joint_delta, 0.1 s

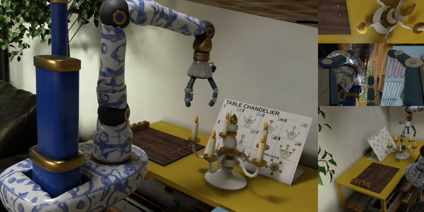R joints -24 -17 -50 113 -13 78 98, 298 -187 336, 0 0 -100, -50 -87 0, 90, tips 0 -53 147, 46 26 147, -46 26 147. Torso joints 508. Base. Camera -631 -772 582, 75 62 -25, 65 -76 7

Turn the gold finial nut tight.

done
